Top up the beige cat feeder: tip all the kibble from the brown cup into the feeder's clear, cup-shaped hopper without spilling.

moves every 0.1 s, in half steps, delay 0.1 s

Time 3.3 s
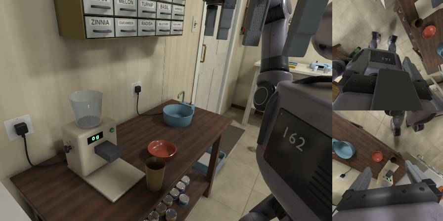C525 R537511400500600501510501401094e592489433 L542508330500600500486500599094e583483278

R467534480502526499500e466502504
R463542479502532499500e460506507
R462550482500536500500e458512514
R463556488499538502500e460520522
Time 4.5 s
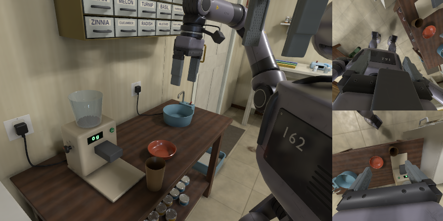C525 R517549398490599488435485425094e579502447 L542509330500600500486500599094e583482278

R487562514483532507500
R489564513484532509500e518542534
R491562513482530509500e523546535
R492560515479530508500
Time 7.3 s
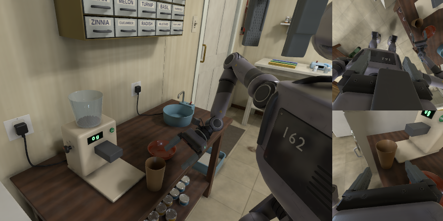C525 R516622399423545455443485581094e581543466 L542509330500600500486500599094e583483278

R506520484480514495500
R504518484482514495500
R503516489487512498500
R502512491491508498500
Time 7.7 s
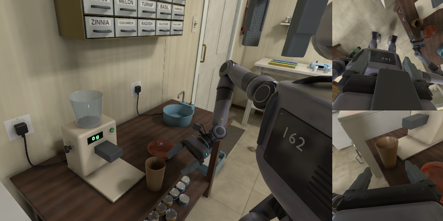C525 R517626396419541457452497588094e578551466 L542509330500600500486500599094e583483278

R503506495493504498500
R501502498
hold
hold
hold
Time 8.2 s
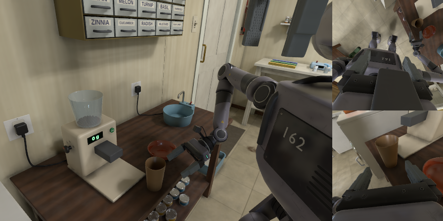C525 R517627395419540457454500589094e577553466 L542509330500600500486500599094e583483278

R493500498
R484500496
R473502491
R462506484
R454508478501500502500
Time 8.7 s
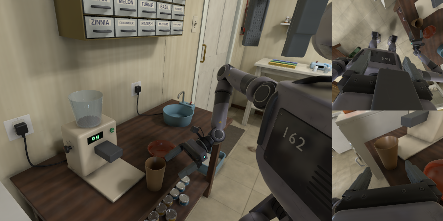C525 R512628393419540457454500589094e576556466 L542509330500600500486500599094e583483278

R449508475
R452508476
R457506479
R463506481
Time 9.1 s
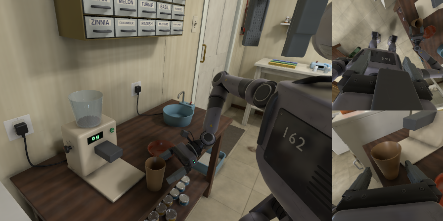C525 R501629388419539457454500589094e571565464 L542509330500600500486500599094e583483278

R468506482
R475504486
R483502490
R493500496502500499500
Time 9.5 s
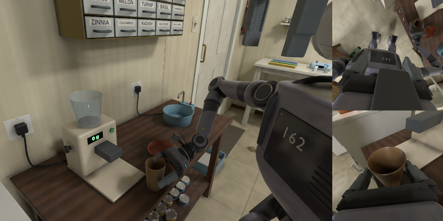C525 R496630385419540457454500589094e568569462 L542509330500600500486500599094e583483278

R498500501
hold
R500500500500500500460
R500500500500500500460
R500500500500500500460
hold
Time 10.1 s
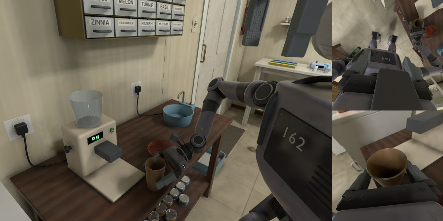C525 R495630385419540458454499589094e568569462 L542509330500600500486500599094e583483278

hold
R500500500500500500460
R500500500500500500490
R500500500500500500490
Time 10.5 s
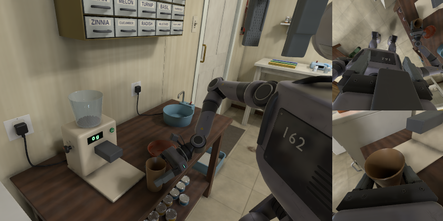C525 R495630385419540458454499589071e568569462 L542509330500600500486500599094e583483278

R500500500500500500490
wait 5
R498492501
R496482501498500501500
R490464503
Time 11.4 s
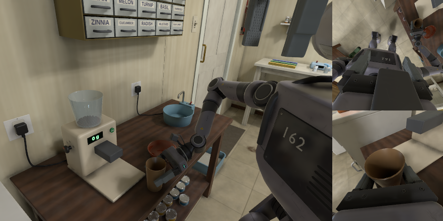C525 R495629385419540458454500589071e568568462 L542509330500600500486500599094e583483278

R484446502
R475426501
R466414499500502500500
R458410498500508500500
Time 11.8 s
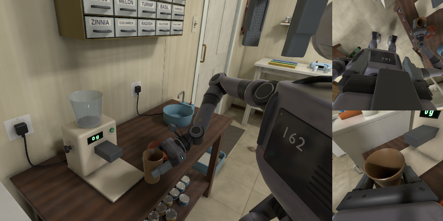C525 R490616386419540458454500589071e569561464 L542509330500600500486500599094e583483278

R453410497500514500500
R448412494500520500500
R444416493500524500500
R440420492500528500500
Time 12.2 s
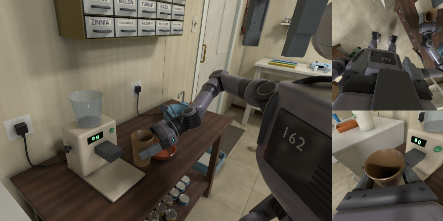C525 R480596385414540468465500594071e563561462 L542509330500600500486500599094e583483278

R436424493500530500500e424512461
R430426495500532500500
R427428494501534502500
R426434496501534502500
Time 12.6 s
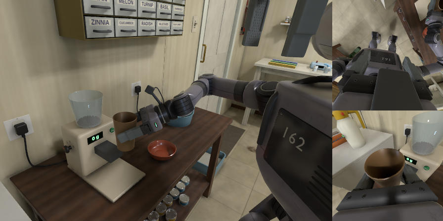C525 R465579383409540488487500599071e545564452 L542509330500600500486500599094e583483278

R425440501500532500500
R433450505500524500500
R445462505501514502500
R462474505501506502500
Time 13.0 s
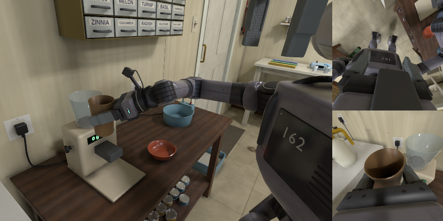C525 R450567383409540507508500600071e533562440 L542509330500600500486500599094e583483278

R476484505
R488494503
hold
hold
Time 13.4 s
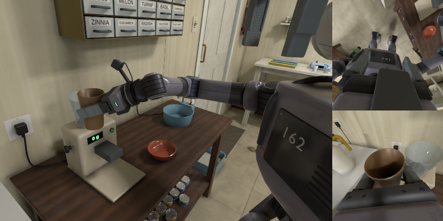C525 R445564384409540509509500600071e532562439 L542509330500600500486500599094e583483278

hold
R501500502500502500500
hold
R500498500498500499500
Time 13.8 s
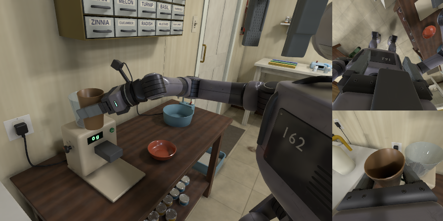C525 R445564384409540509510500599071e532562439 L542509330500600500486500599094e583483278

R498498501495500497500
R495496504489500497500
R493494504482500495500
R490492509477500492500
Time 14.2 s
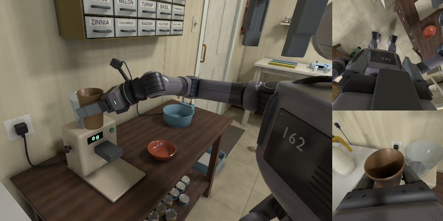C525 R445564385410542507510506599071e532561439 L542509330500600500486500599094e583483278

R486486510470500490500
R486484510466500489500
R487484512466500489500
R487484512466500489500
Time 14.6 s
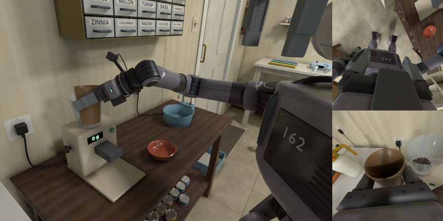C525 R442561387413549496511528595071e533561440 L542509330500600500486500599094e583483278

R486484510466500489500
R488482510466500489500
R488482510468500488500
R489484512466500489500
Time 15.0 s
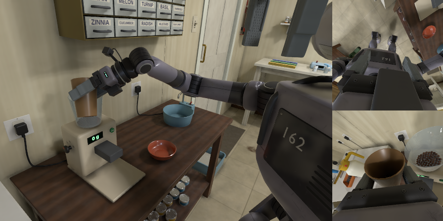C525 R439557389418554482515551585071e533560441 L542509330500600500486500599094e583483278

R491486511466500489500
R493488512465500487500
R495488510465500487500
R495490510466500489500
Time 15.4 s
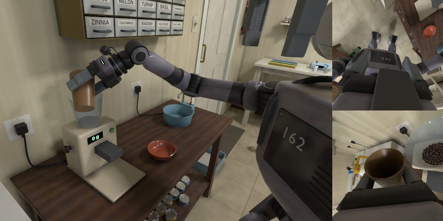C525 R437554392423554465521572566071e533560441 L542509330500600500486500599094e583483278

R495492510466500489500
R495494512466500489500
R496494509466500489500
R496496509466500489500
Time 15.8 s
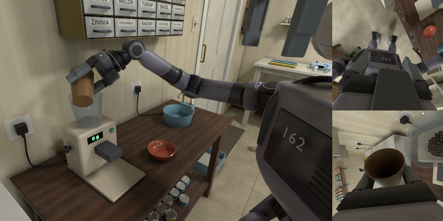C525 R436552394427550453527584547071e534562441 L542509330500600500486500599094e583483278

R498496509465500487500
R498496509468500488500
R498496507468502490500
R497494505470502490500
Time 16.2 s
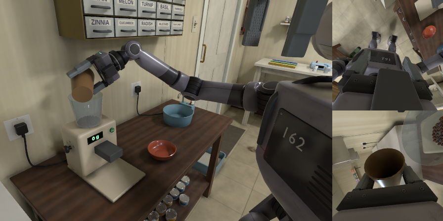C525 R435551396431542441535591525071e534565441 L542509330500600500486500599094e583483278

R497496505473500491500
R498496507474500491500
R498496507474500491500
R498494507475500493500e502504501
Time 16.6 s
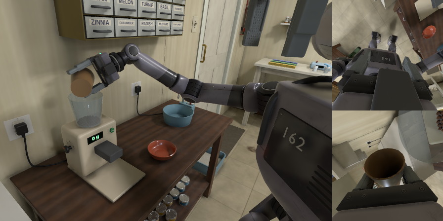C525 R435550397434534433541591505071e534567440 L542509330500600500486500599094e583483278

R498494507475500493500
R498494509474500491500
R496496509474500491500
R496496509473500491500
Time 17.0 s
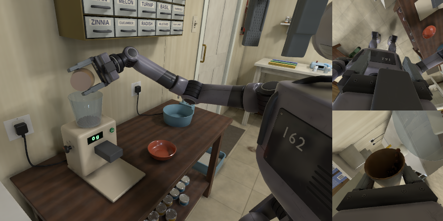C525 R434549399436523427548586485071e534568440 L542509330500600500486500599094e583482278

R496494509473500493500
R497494511475500493500
R497494511474500491500
R496494509474500491500
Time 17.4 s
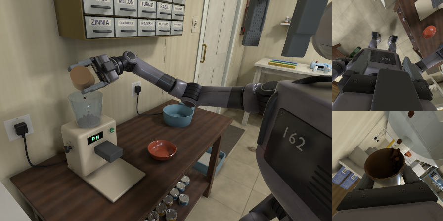C525 R433548402437512423553578468071e534570439 L542509330500600500486500599094e583482278

R496494509477500492500
R496496509482500495500
R498498507487500498500
R499498502493500498500
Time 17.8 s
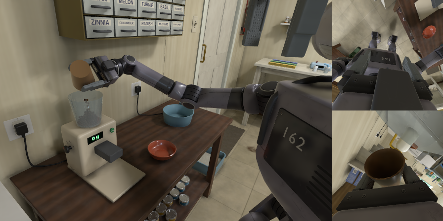C525 R433547404437504422556571458071e534572438 L542509330500600500486500599094e583482278

R500498500498500499500
hold
hold
hold
